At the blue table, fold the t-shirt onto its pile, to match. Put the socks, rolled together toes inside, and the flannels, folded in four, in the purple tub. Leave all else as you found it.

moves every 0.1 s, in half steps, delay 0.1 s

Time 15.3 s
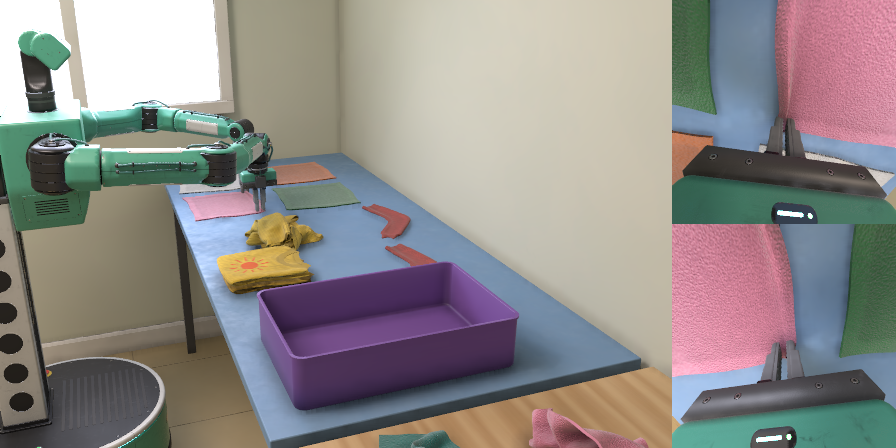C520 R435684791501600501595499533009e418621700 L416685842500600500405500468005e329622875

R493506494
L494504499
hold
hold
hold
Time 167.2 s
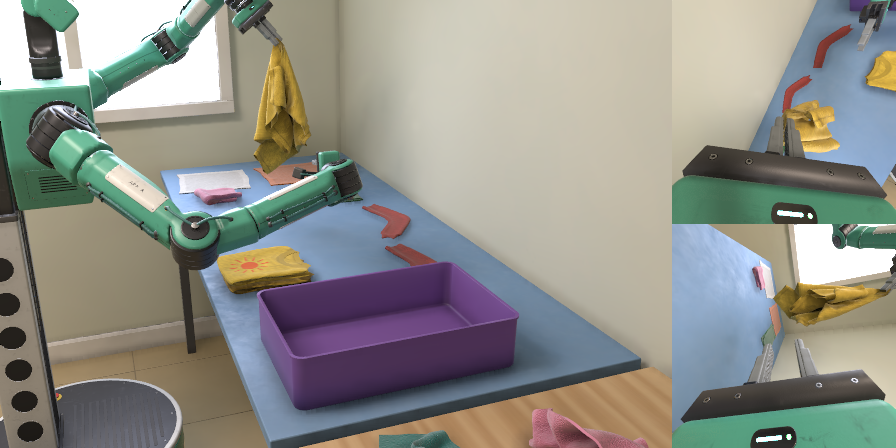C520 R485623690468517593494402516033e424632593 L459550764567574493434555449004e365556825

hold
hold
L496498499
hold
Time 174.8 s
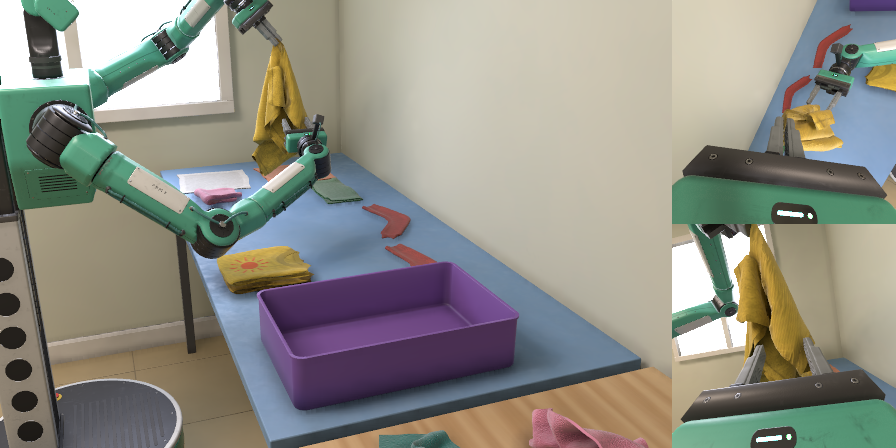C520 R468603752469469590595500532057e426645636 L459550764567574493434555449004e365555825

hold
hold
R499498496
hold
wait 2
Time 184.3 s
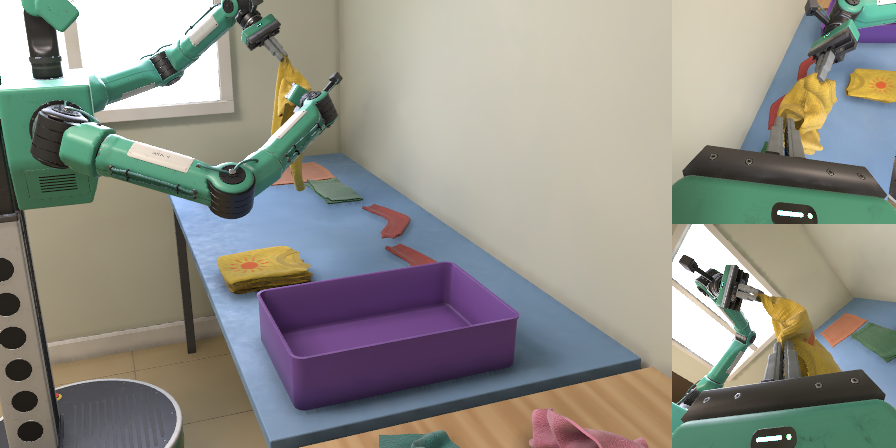C520 R471582743468501595576561525004e440611617 L462563776564566460425542449004e357576836

R499466487482502524500e508462494 L504526501487510503500
R497464487479504526500e505472497 L504526501487510503500
R497464485479504526500e505466495 L503528503487508503500
R497466485481504526500 L503530503487508503500
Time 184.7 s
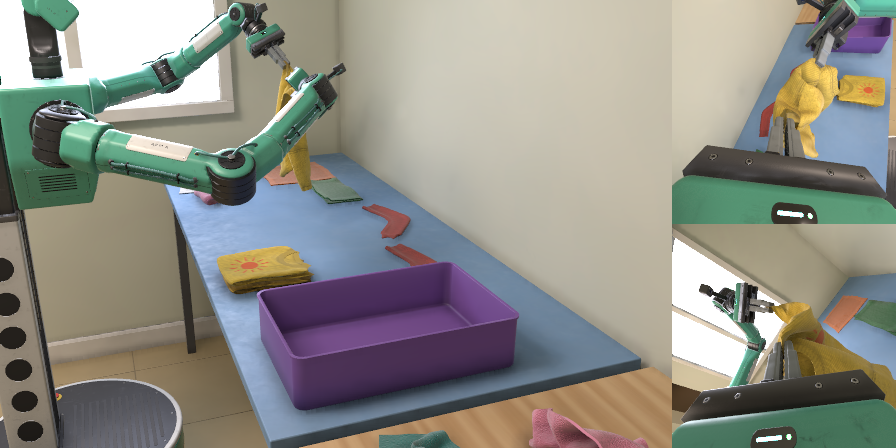C520 R471574740469509595563577513004e442602615 L463570777559563450420535451004e357582837

R497466487481504526500 L504530501487510503500
R497466487479504526500 L502530500487510503500
R498468489479504526500 L502530500487510501500
R498470491479504526500 L501526502487510501500e500526498
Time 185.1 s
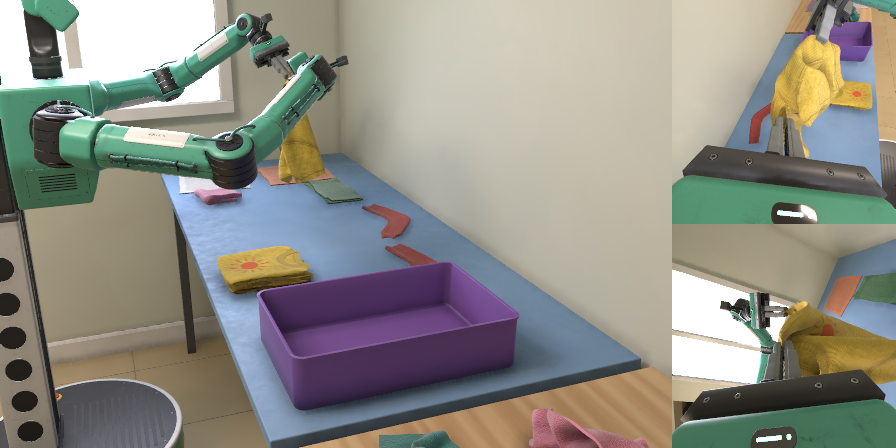C520 R471568738470517594546589499004e442592613 L464577778554559440416529453004e356589837

R496474491479504526500 L500524502487508503500
R496478493481504526500 L498522500489508504500
R497480495481504526500 L498520500489508504510
R499482498481508528500e499462504 L498516501489508504505
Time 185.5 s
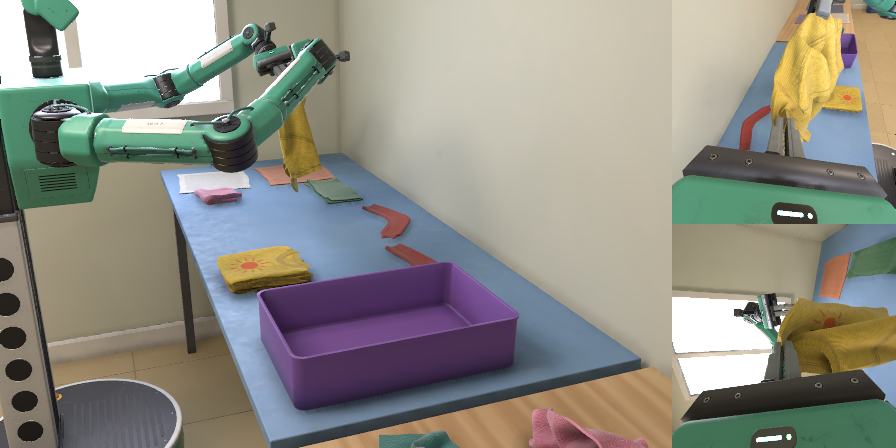C520 R471563737468525592527595484004e443584613 L465582778549554431413522456014e356594837

R499486498483510529500e499466504 L497514505491506502504
R497486497483512529500e499470504 L494512507493504502500
R497486497483512529500 L492510508493504504508
R497486497483512529500 L489506512493504504500
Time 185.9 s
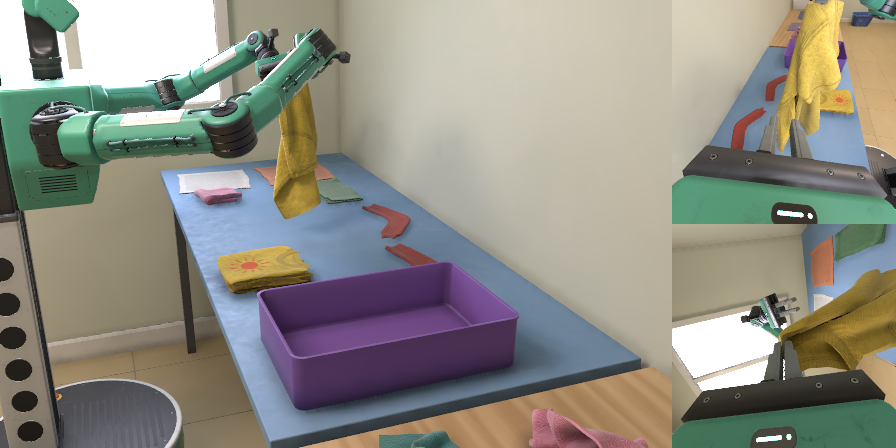C520 R471560737470530590503595469004e442576613 L464585780545550426411518458026e356597836

R497492497482512531500e503492515 L488510514493504504509
R498492500482512531500 L490508516491504502500
R498492500483512529500 L490510516491504502509
R496490499483512529500 L490508518493504504500
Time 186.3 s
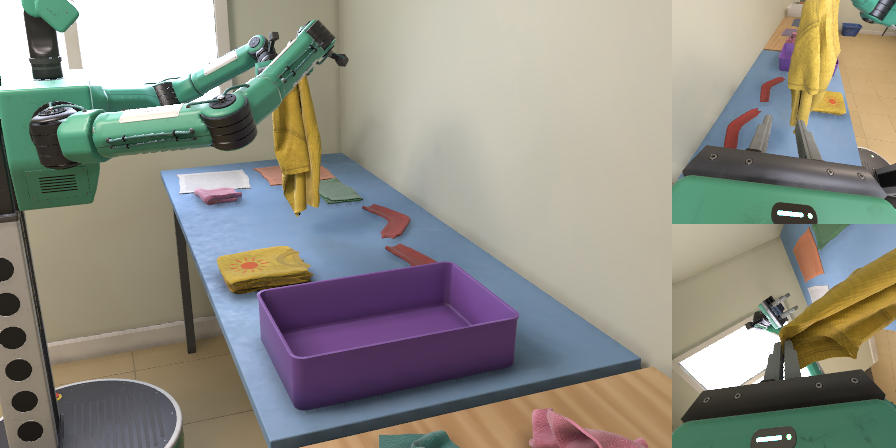C520 R471559736471535589479588458004e442573614 L462588784541547422409513460044e355601837

R496490499483512529500 L488506516493504504506e498504500
R497492497483512529500 L488510514493504502500e496504501
R497494497483512529500 L488514516493504502500
R498494500485514529500e501494513 L488514514493504502500
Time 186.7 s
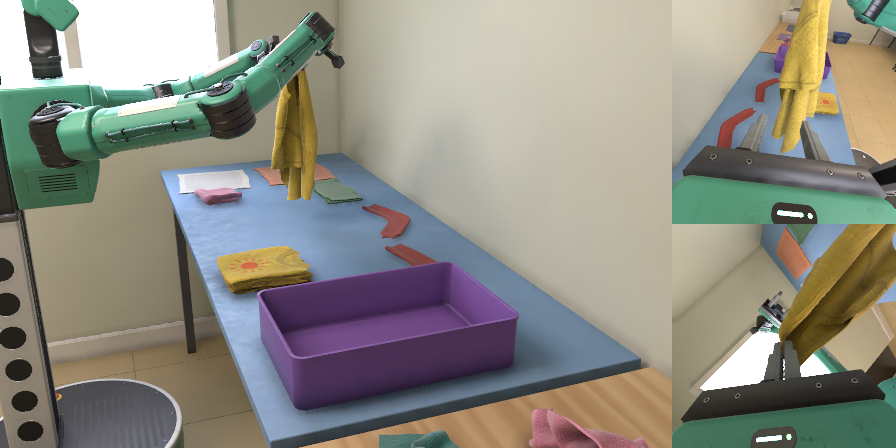C520 R471558736470540586456575450004e441567615 L460591787537543418408508462050e353602838

R498494500487516530500 L489512512496502501500
R499494498487516528500e500496508 L487514511496502501500
R497492495487516528500 L485514513494502501500
R497492497487516528500 L487514513494502501500
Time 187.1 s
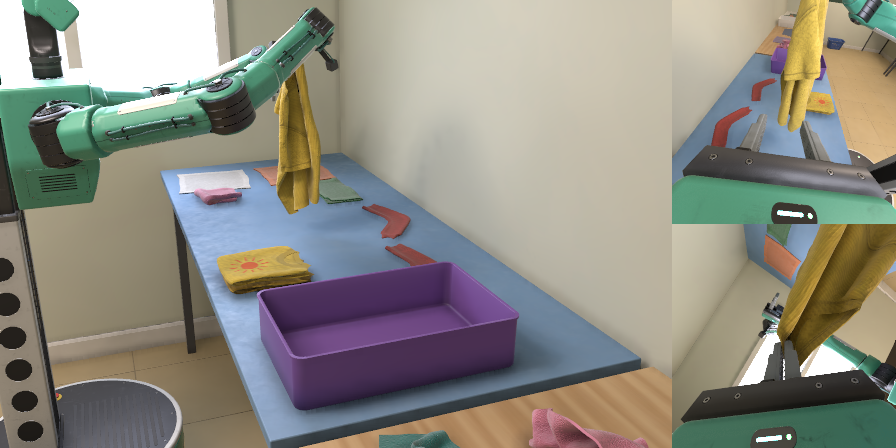C520 R471557737472543586436558450004e441566616 L458594791536540416407506464050e350605838

R497494497487516528500 L487514513494502501500
R499494498485514527500 L485516513496502501500
R499494498485514527500 L485516513496502501500
R496496499487516528500 L483518512494502501500
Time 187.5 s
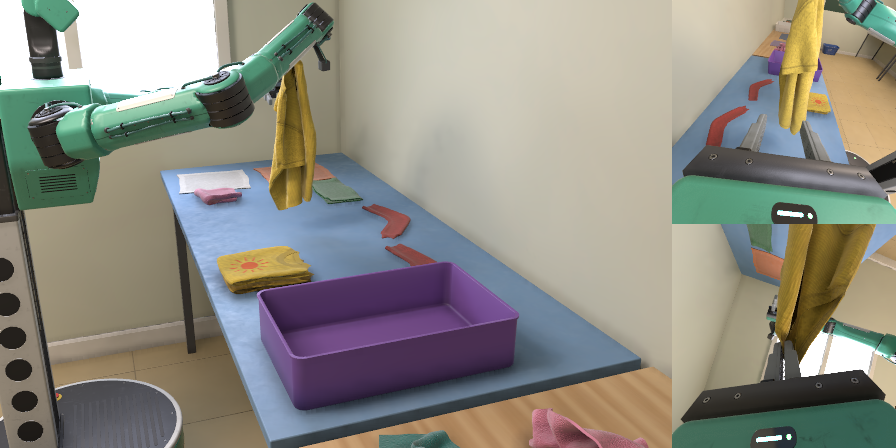C520 R471556737472546584420537453004e440562616 L455598794534537413407503465050e347608839

R497496497487516528500e504504511 L483518512494502501500
R499494498487516528500 L483518512494502501500
R499496498487516528500 L482520514496502501500
R497496497487516528500 L482520514496502501500
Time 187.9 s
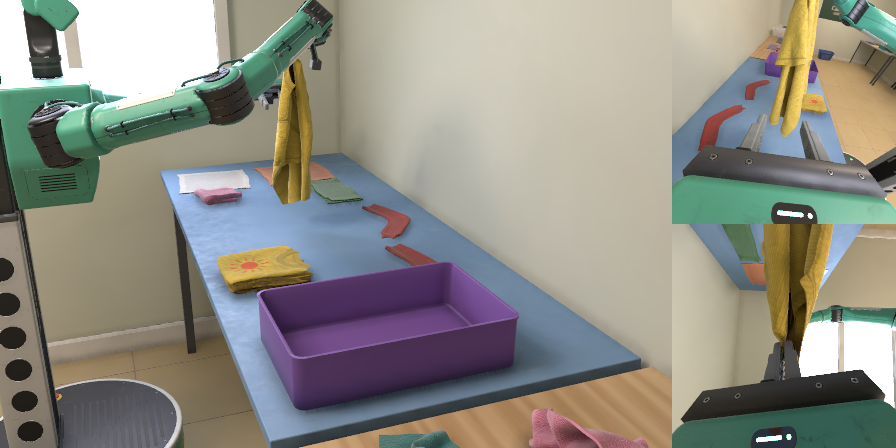C520 R471555737472548583409514461004e440561617 L451603797533533411406501466050e344611840

R497496497488514526500 L483516512494502501500
R497498497492508517500 L488510505
hold
hold
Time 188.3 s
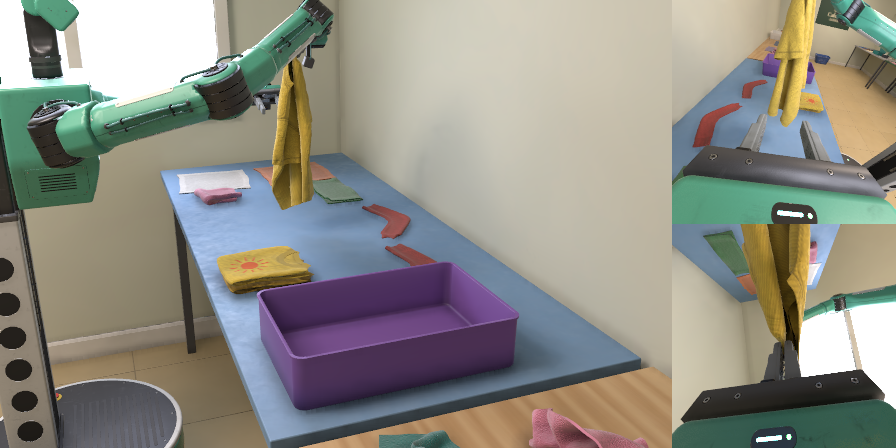C520 R471555737471550582406500467004e440559618 L449605799532530410406500467050e342613840

hold
hold
hold
L497496495
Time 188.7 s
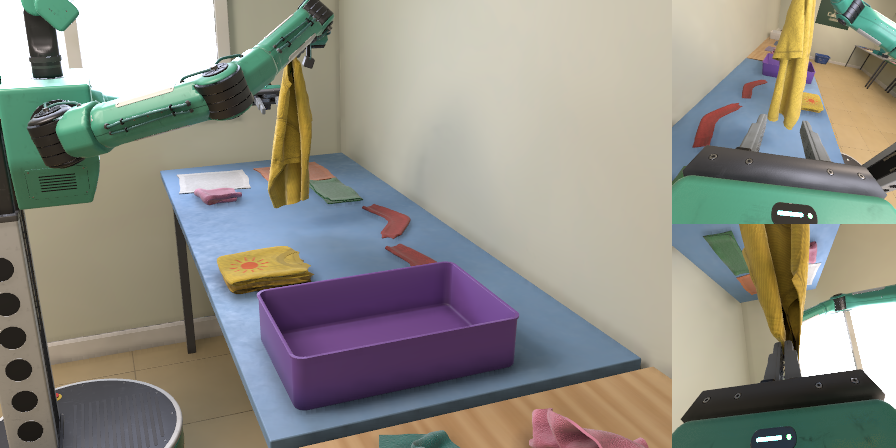C520 R471555737471550582406500467004e440559618 L449605799532531410406500467050e342613840

R499498498
hold
hold
hold
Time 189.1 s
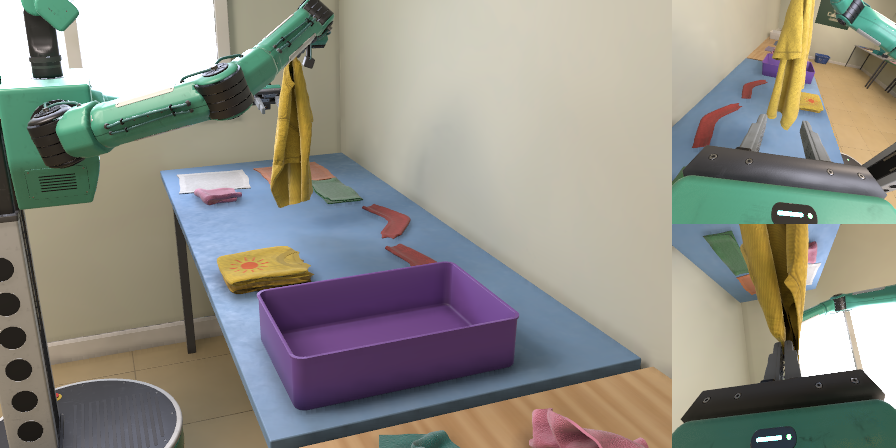C520 R471555737471550582406501467004e440559618 L449605799532531410406500467050e342613840

L499498498
hold
hold
hold
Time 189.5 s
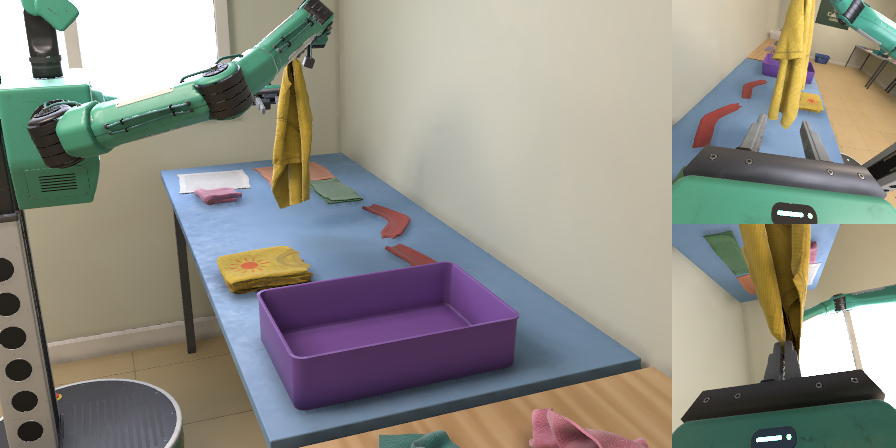C520 R471555737471550582406501467004e440559618 L449605799532531410406500467050e342613840

hold
hold
hold
hold
